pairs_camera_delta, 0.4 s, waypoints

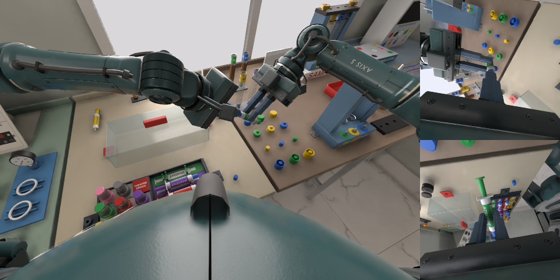R 107 -70 462, -60 71 37, 48 69 -54, 15. L 60 -71 419, 64 11 76, -58 72 38, 0. Base. Head 0 52. Camera 1312, 0 -62 -79

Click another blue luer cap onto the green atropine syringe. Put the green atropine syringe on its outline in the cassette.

R: position x=-6 y=-1 z=-5 rotation rx=-0.2 ry=-1.2 rz=+0.3 grip=-15 | L: position x=+11 y=+3 z=+14 rotation rx=-0.1 ry=+0.1 rz=+0.1 | base forward=+0 left=+0 turn_left=+0.0 | head pan=+0.0 tilt=-0.1
